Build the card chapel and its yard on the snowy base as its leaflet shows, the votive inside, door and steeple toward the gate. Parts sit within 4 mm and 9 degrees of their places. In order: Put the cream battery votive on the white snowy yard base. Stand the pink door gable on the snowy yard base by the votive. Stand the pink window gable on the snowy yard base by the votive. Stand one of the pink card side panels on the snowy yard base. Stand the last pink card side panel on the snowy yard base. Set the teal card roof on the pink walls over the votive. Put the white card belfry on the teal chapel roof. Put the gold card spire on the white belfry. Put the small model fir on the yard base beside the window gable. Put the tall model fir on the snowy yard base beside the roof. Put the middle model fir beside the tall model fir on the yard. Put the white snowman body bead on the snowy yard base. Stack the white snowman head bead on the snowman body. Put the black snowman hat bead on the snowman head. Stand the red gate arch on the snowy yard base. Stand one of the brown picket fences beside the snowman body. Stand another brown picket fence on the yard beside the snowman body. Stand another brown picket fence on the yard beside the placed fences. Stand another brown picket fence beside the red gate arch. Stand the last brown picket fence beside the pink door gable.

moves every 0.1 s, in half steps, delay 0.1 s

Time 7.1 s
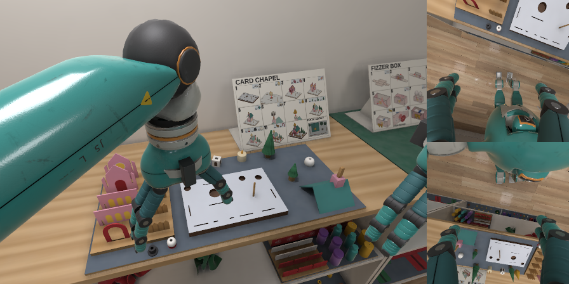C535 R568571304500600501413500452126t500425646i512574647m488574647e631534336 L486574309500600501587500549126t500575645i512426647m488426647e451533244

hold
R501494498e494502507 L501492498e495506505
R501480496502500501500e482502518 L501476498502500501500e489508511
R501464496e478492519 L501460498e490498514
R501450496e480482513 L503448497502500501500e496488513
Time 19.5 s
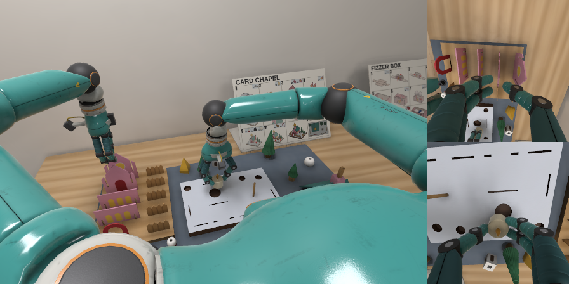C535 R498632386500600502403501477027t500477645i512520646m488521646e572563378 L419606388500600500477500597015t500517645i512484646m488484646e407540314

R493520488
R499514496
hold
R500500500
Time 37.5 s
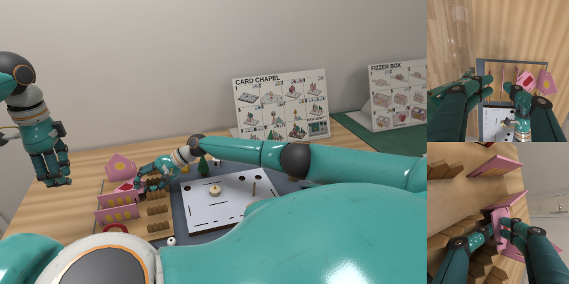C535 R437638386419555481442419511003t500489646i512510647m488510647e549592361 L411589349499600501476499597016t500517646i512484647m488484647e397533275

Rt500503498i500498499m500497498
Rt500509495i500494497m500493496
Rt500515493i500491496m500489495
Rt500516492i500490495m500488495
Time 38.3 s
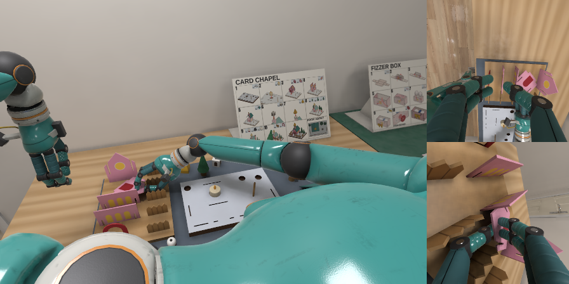C535 R437638386419555481442419511000t500491645i512507646m488508646e549592361 L411589349499600501476499597016t500517646i512484647m488484647e397533275

R500488502490502498500
R500486502488504497500
R498482501486504497500
R497480503484504496500
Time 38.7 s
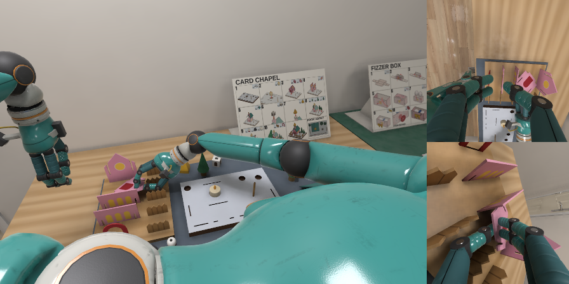C535 R437636386420556480441421518000t500492645i512507646m488508646e548591362 L411589349499600501476499597016t500517646i512484647m488484647e397533275

R495478505483508496500
R494476507481510495500
R492472506481510495500
R492468506483508494500
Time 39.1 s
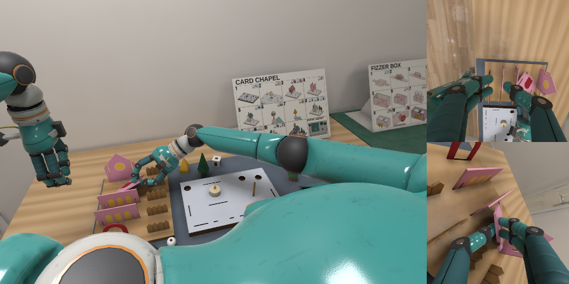C535 R436631387420555477440426531000t500493644i512507646m488508646e545587361 L411589349499600501476499597016t500517646i512484647m488484647e397533275

R495466505489506495500t500512494i500489495m500488495
R498466501
R500468500e513482515
R500472500
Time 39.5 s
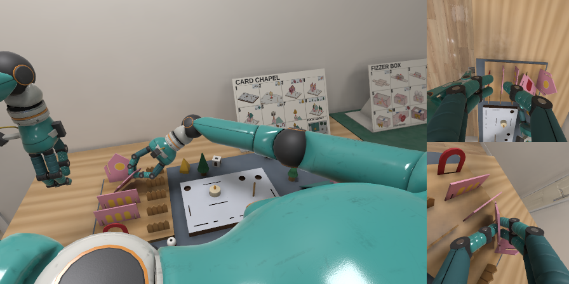C535 R435623388421556475439431540000t500493644i512508646m488508647e544583362 L411589349500600501476499597016t500517646i512484647m488484647e397533275

R500482500
hold
hold
hold
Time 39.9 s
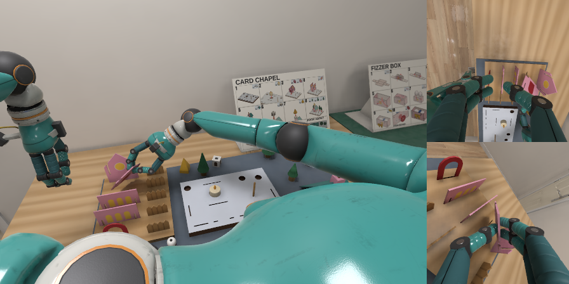C535 R435619388421556475439431540000t500493644i512508646m488508647e545580364 L411589349499600501476499597016t500517646i512484647m488484647e397533275

hold
R500490500
R500476500
R506464499499502498500
R515458498497506495500
R536458495496512493500
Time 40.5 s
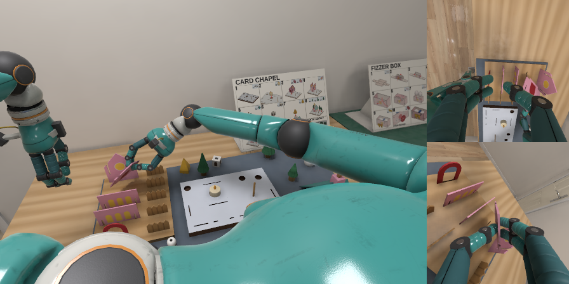C535 R435615387421556476439432541000t500493644i512508646m488508647e547578366 L411589349500600501476499597016t500517646i512484647m488484647e397533275

R559466488492518490500
R582478483487524485500e602462548
R598488479482530481500e607448541
R603492476476534480500t500511495m500487494e604444530
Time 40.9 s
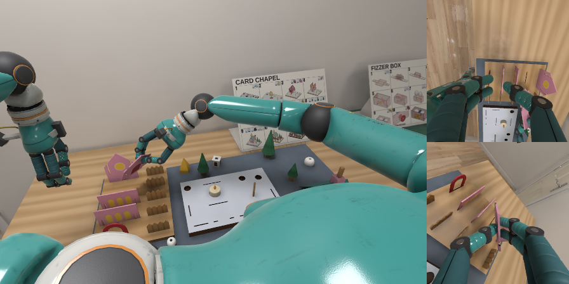C535 R448608385423562483440439552000t500493644i512508646m488508647e564572375 L411589349500600501476499597016t500517646i512484647m488484647e397533275

R603494474474536479500e594444519
R603496476474536481500e590448510
R604496478471536483500
R604496478471536485500
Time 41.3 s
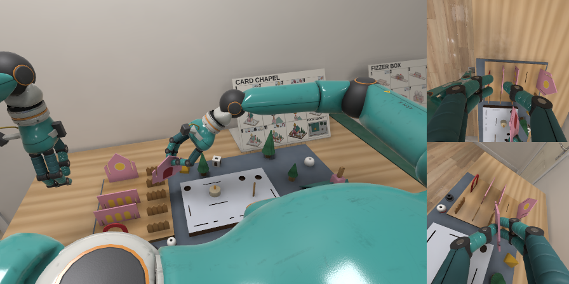C535 R471607380429570492451459577000t500493644i512508646m488507647e586560380 L411589349500600501476499597016t500517646i512484647m488484647e397533275

R602500478470536487500
R594512480474530489500
R580524483479524493500
R559536488483518494500e548504487
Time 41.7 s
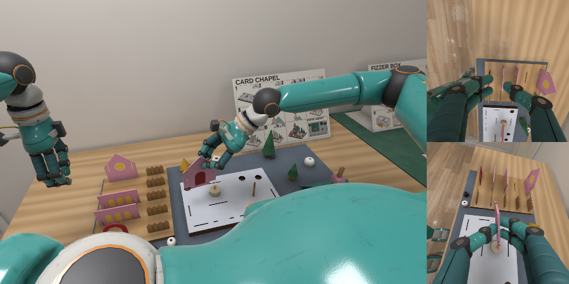C535 R493607375434575495471480594000t500493644i512508646m488507647e605554378 L411589349500600501476499597016t500517646i512484647m488484647e397533275

R539542493487514495500
R519538497492508498500
R507532498496504499500
R502516500498502500500i500488494
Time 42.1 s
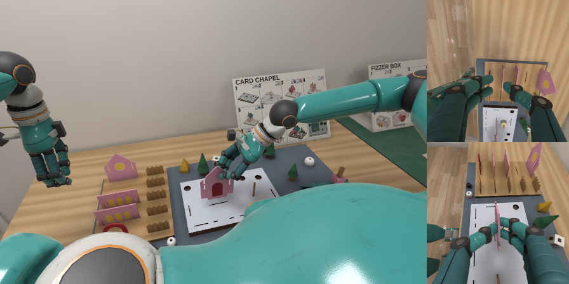C535 R503616373436577495481491598000t500493644i512508646m488507647e613557376 L411589349500600501476499597016t500517646i512484647m488484647e397533275

R500506500
hold
hold
hold
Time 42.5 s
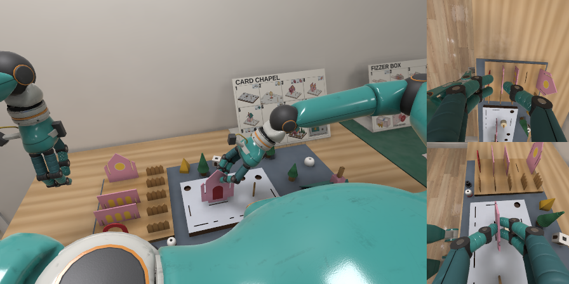C535 R503618373436577495482492598000t500493644i512508646m488507647e613558376 L411589349499600501476499597016t500517646i512484647m488484647e397533275

hold
hold
R500500500499500498500
R500500498497498497500t500510496
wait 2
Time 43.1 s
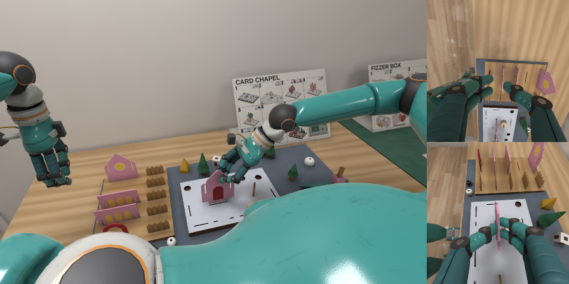C535 R503618373437577493481493598000t500493645i512508646m488507647e613558376 L411589349499600501476499597016t500517646i512484647m488484647e397533275

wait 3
R500504498500498500500
hold
R502506500498498500500
R502506500
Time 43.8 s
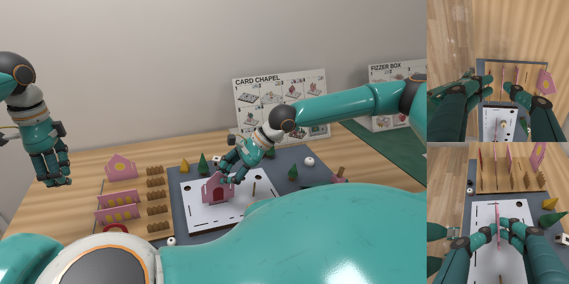C535 R503618373437577492480493598000t500493645i512508646m488507647e613558376 L411589349499600501476499597016t500517646i512484647m488484647e397533275

R500506500
R500508500
R500514502
R500520500
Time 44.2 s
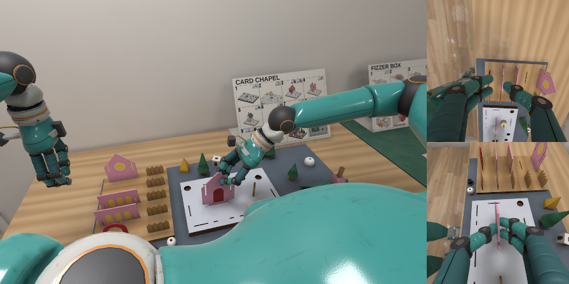C535 R503620373437577491479494598000t500493645i512508646m488507646e613559376 L411589349499600501476499597016t500517646i512484647m488484647e397533275

R502520499
R502518499
hold
hold
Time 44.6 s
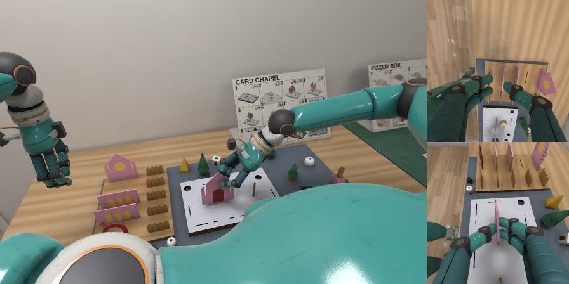C535 R503622373437577491479494598000t500492645i512507645m488506646e613561376 L411590349500600500476499597016t500517646i512484647m488484647e397533276

hold
hold
R502504500
R502500500
R502494500
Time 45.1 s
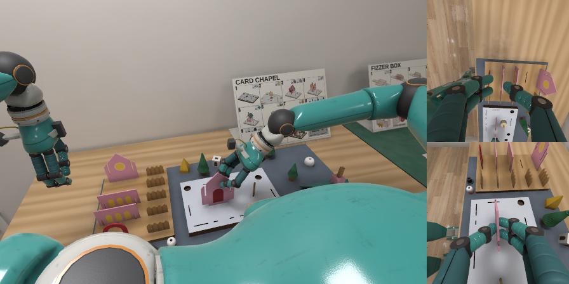C535 R503622373437577491479494598000t500492645i512507645m488506646e613561376 L411589349500600501476499597016t500517646i512484647m488484647e397533275

R500490500t500513494i500490496
R500490502
hold
hold
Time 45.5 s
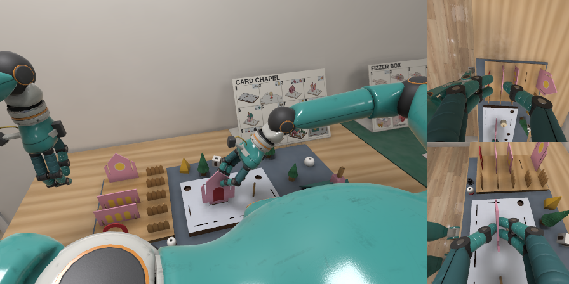C535 R504620373437577491479494598000t500491645i512507645m488506646e613560376 L411589349499600501476499597016t500517646i512484647m488484647e397533275

R500500500
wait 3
R500502502500498502500
R500506502499496504500
R501506502
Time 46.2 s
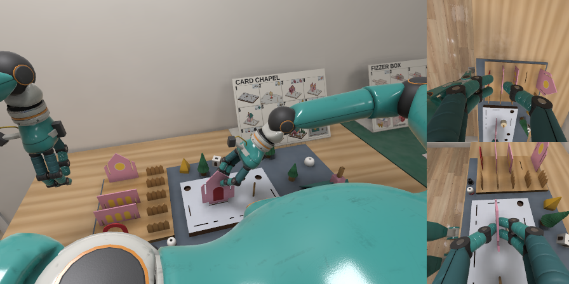C535 R503620373437577491478494597000t500491645i512507645m488506646e613560376 L411589349499600501476499597016t500517646i512484647m488484647e397533275

R502506500
R500506500
R498508500
R500514500
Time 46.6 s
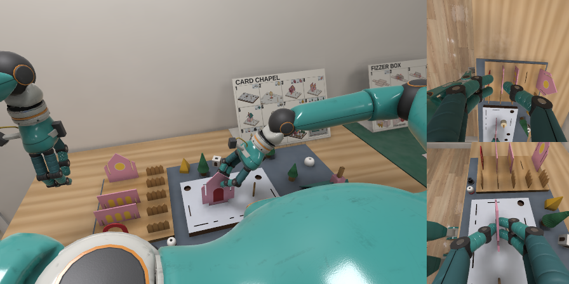C535 R503622373436576490478494597000t500492645i512507645m488506646e613561376 L411589349499600501476499597016t500517646i512484647m488484647e397533275

R500520498
R500522498e495504503
hold
hold
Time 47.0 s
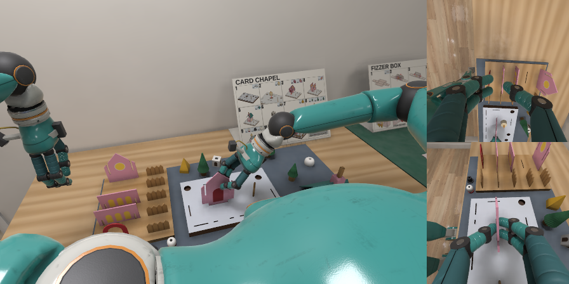C535 R503624373436576490478494597000t500492645i512507645m488506646e613562376 L411590349500600500476500597016t500517646i512484647m488484647e397533276

hold
hold
hold
R500500500
R500496500
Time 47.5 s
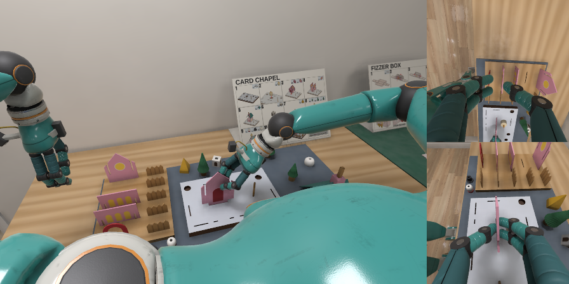C535 R503624373436576490478494597000t500492645i512507645m488506646e613562376 L411589349499600501476499597016t500517646i512484647m488484647e397533275

R500492500
R500488500
R500492500m500490495
R500498500498500500500
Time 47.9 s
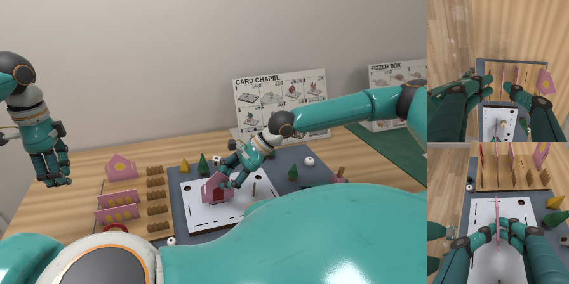C535 R503623373436576490478494597000t500492645i512507646m488506646e613561376 L411589349499600501476499597016t500517646i512484647m488484647e397533275

R500500500
hold
hold
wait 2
R502504500
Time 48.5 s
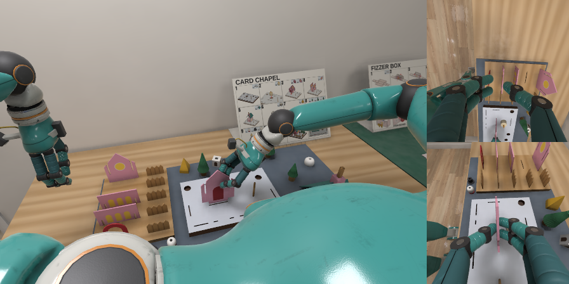C535 R503622373436576490478495597000t500492645i512507646m488506646e613561376 L411589349499600501476499597016t500517646i512484647m488484647e397533275

R502506500
R502506500
R500506500
R500508500
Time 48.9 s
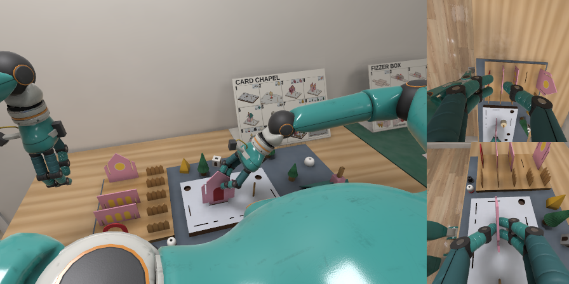C535 R504623373436576490478495597000t500492645i512507646m488506646e613562376 L411589349499600501476499597016t500517646i512484647m488484647e397533275

R500508500
R500514500
R500518500
R500514500
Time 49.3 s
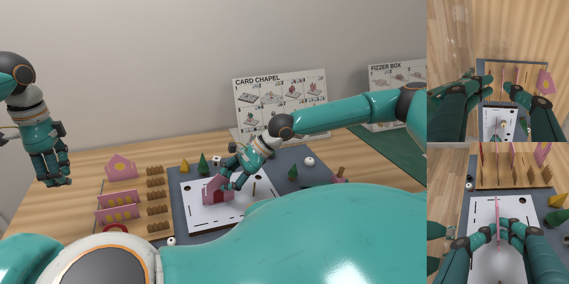C535 R504626373436576489478495597000t500492645i512507646m488506646e613563376 L411589349499600501476499597016t500517646i512484647m488484647e397533275

hold
hold
Rt500510495i500492497m500493497 L501492506
Rt500504499i500497499m500497499 L502488517
Rt500499500i500501500m500501500 L502496533
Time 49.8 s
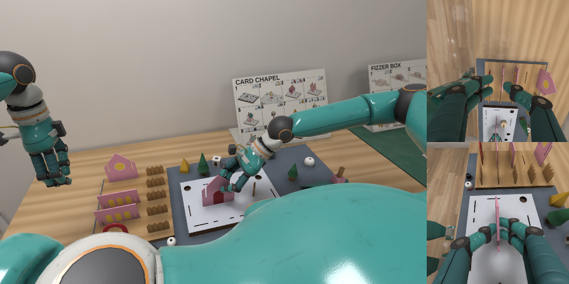C535 R504627373436576489478495597000t500492645i512507646m488506646e613564376 L411589350500600501476499597016t500517646i512484647m488484647e397533276

Rt500498500i500502500m500502500 L505510548
Rt500497500i500503500m500503500 L506524567e511500564
R500498500t500496500i500504500m500504500 L507532582
R500482500t500495500i500505500m500505500 L509536591
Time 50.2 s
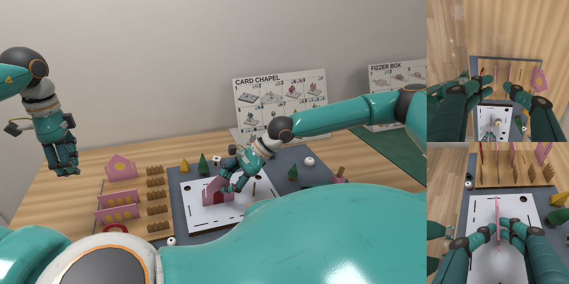C535 R504627373436576489478495597002t500489646i512509646m488509646e613564376 L412590360500600500476500597016t500517646i512484647m488484647e398533286

R500466500 L509540591
R498444501 L508538593
R500430500500498500500i500501501m500502501 L509538591
R502434499500496500500 L509538589
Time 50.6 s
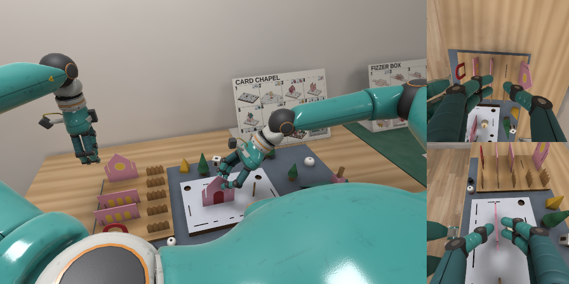C535 R504620373436576490478495597012t500485646i512514646m488513646e613560376 L413599380500600500476500597016t500517646i512484647m488484647e404537306

R506446499499492498500e505468497 L508536584
R521462505499480496500e509480496 L507534572
R541476510501466494500 L505534555
R561492511504450491500 L502542533
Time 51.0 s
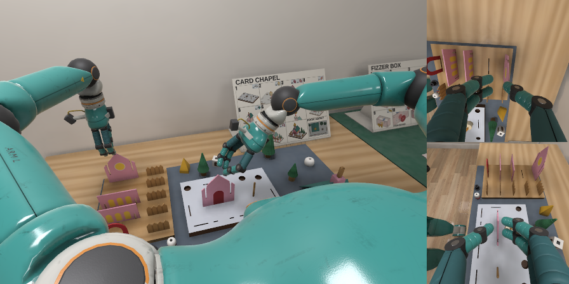C535 R506608374439578485470495595013t500484646i512514647m488514647e615554375 L415606398500600500476500597016t500517646i512484647m488484647e414544324

R573496512507438487500 L500546516
R571498511507430487500 L499552504
R567500510509428488500 L500554500
R564500509511426488500e478490507 L500546500
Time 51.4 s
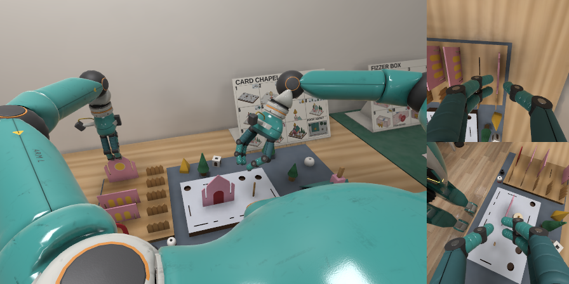C535 R521606376457583465432495573013t500484646i512514647m488515647e617556374 L415616403499600500476500597016t500517646i512484647m488484647e417550329

R562500509513426489500e478484507 L500530500
R560502507516428492500 L500514500
R558504506516428494500 L500506498
R558500508517428496500
